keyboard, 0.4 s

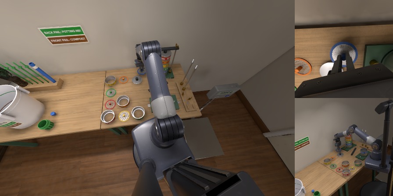R -54 706 713, 0 100 1, 93 0 37, 14. Base. Head -23 61. Camera 1555, 0 87 49, 100 0 0

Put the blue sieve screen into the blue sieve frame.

> d38 r28 s97 x7
